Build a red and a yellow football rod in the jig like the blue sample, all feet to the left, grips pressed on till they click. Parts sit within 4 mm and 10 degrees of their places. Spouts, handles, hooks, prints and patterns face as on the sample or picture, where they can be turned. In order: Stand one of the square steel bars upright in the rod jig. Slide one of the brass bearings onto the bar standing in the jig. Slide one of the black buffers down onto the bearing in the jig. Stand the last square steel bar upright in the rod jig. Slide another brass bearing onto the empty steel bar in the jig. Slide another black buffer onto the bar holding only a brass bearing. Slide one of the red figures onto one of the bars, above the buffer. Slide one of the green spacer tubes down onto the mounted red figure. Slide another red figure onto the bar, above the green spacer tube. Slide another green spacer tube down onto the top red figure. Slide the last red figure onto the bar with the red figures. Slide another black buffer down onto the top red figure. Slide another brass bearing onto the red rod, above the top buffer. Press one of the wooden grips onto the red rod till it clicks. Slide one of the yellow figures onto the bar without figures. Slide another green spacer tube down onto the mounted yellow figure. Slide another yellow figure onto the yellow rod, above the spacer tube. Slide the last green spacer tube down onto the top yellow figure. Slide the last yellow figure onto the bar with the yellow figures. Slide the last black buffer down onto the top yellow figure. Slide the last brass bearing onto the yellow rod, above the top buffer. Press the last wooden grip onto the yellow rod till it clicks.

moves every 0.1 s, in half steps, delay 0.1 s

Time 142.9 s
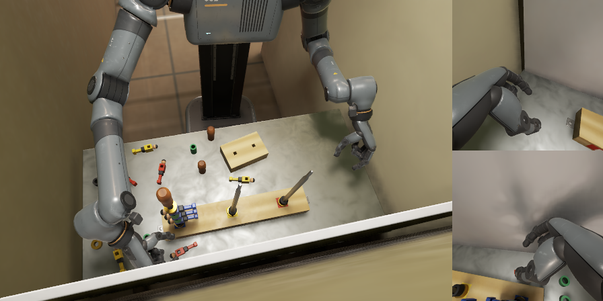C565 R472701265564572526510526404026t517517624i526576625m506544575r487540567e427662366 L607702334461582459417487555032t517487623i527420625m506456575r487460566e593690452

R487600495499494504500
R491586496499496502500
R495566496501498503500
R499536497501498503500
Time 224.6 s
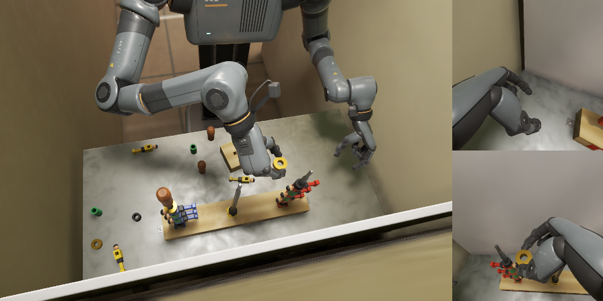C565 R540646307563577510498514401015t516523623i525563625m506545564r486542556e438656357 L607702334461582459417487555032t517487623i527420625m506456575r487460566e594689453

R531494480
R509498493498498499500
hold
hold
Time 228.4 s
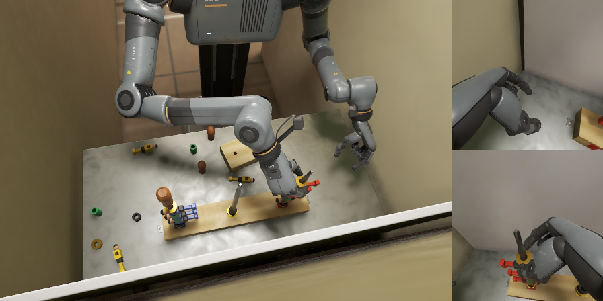C565 R556668304563576512503513401015t516523623i525563625m506545564r486542556e447663359 L607702334461582459417487555032t517487623i527420625m506456575r487460566e594689453

Ri500501500
Rt500499500i500501500
R497498501t500499500i500502500
R496496500t500498500i500502500
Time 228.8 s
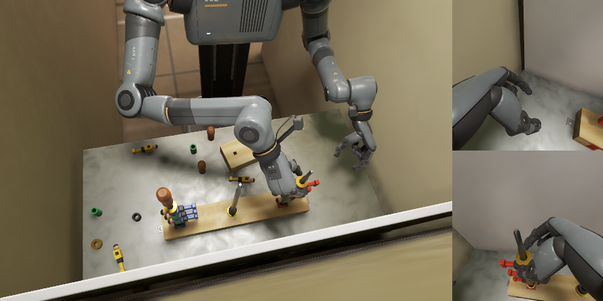C565 R556669304563576512503513401018t516521623i525565625m506545564r486542556e447663359 L607702334461582459417487555032t517487623i527420625m506456575r487460566e594689453

R488488498t501492500i501511500m500499504r500499504
R479484499t501488500i502515500m500499507r500498506
R459496512500498500500t501491500m500498508r500498508
R440514529501496503500t500497500m500500506
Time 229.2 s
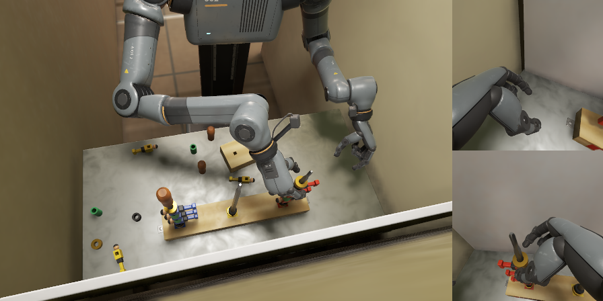C565 R553666304564576512504513401032t517512624i526577626m506544569r487541561e446662359 L607702334460582459417487555032t517487623i527420625m506456575r487460566e594689453

R432530545500496504500m500500504r500500504
R432542555m500501503e426522549
R435550559499498504500r500500502
R437554559499496504500
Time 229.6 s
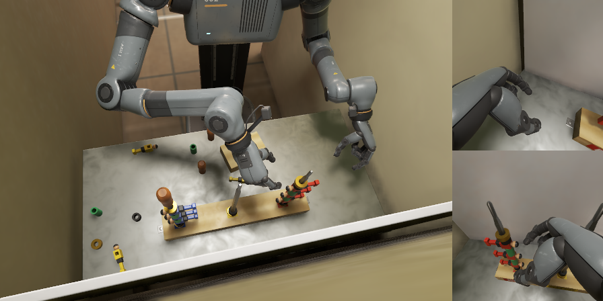C565 R538673314562578513505512401035t517511624i527581625m506544574r487540566e432666367 L607702334460582459417487555032t517487623i527420625m506456575r487460566e594690453

R436554557501496503500
R433556554501496503500
R430554548500494500500
R426554543500494500500
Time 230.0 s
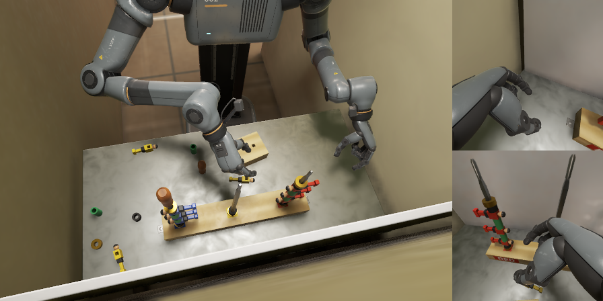C565 R524685326560579514508512401035t517511624i527581625m506544575r487540567e417670382 L607702334460582459417487555032t517487623i527420625m506456575r487460566e594690452

R418554531503494499500
R414554519503492497500e433454571
R414554512501492496500e439444560
R414554508501494496500
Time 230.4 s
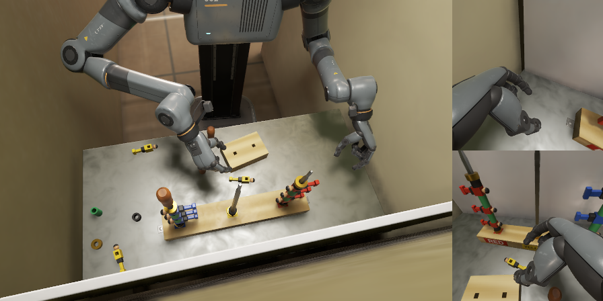C565 R506697331560578518513513402035t517511624i527581625m506544575r487540567e402665399 L607702334460582459417487555032t517487623i527420625m506456575r487460566e594689452

R415558509501494498500
R422558509501494498500
R440558507501494498500
R461548507501494498500
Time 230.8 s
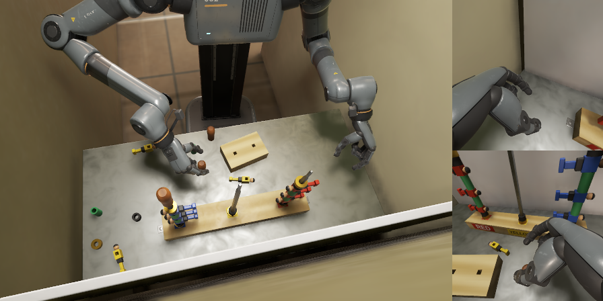C565 R489709333561577521518513402035t517511624i527581625m506544575r487540567e392653409 L607702334460582459417487555032t517487623i527420625m506456575r487460566e594690452

R481530504502496501500
hold
hold
hold
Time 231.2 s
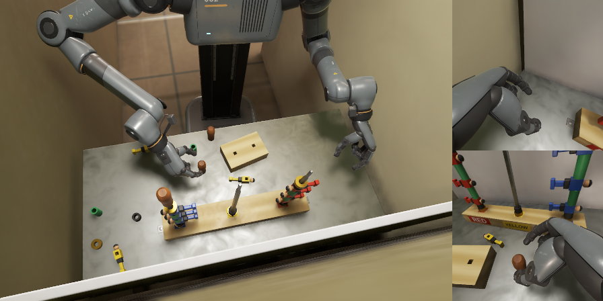C565 R485714334560576523520513403035t517511624i527581625m506544575r487540567e391650409 L607702334461582459417487555032t517487623i527420625m506456575r487460566e594690452

R509514504t500505500i499495499
R519530507
R516534508i499495500
R511530504t500504500i499496500
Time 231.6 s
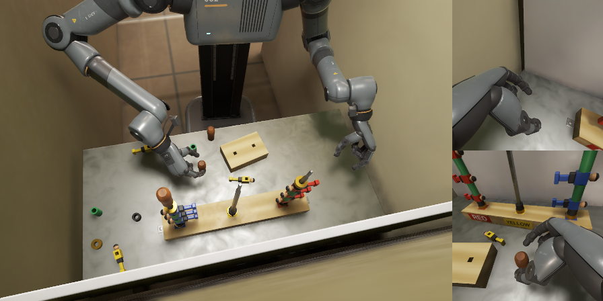C565 R488718335560576523520514403029t517515624i526577625m506544575r487540567e392654410 L607702334461582459417487555032t517487623i527420625m506456575r487460566e594690452

R506524502i499496500
R502516501t500504500i499495500
R500508500t500504500i499495500
R500504500t500504500i500496500
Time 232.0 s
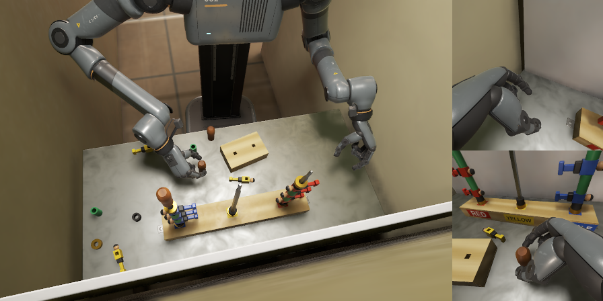C565 R489723335560576523520513403023t517519624i526572625m506544575r487540567e394658410 L607702334461582459417487555032t517487623i527420625m506456575r487460566e594690452

Rt500504500i499495500
Rt500504500i500495500
Rt500504500i500495500
Rt500505500i499495500
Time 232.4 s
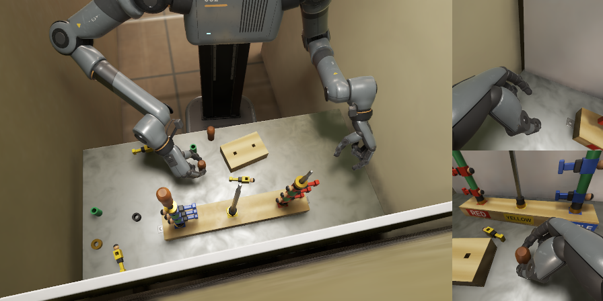C565 R489723335560576523520513403016t517523624i525566625m506544575r487540567e395658410 L607702334461582459417487555032t517487623i527420625m506456575r487460566e594690452

Rt501503499i500497499
R500496500t501509498i499491497m500500498r500500498
R500490500t501514496i499486495m500500497r500500497
R500476500t502515496i499485495
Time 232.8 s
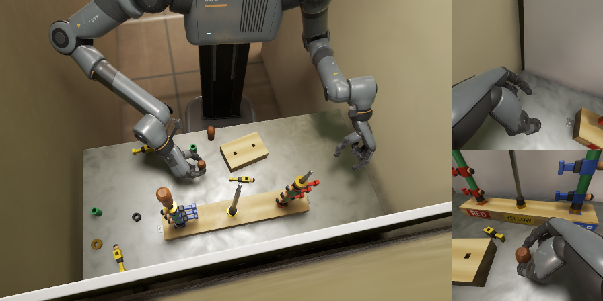C565 R489723335560576523520513403013t517525623i525564625m506544574r487540566e395658410 L607702334461582459417487555032t517487623i527420625m506456575r487460566e594690452

R500464500t502516496i499485495m500500497r500500497
R508446497m500500497r500500497
R518432492500502500500i499484495m500500497
R538420484t504515497m500500497r500500497
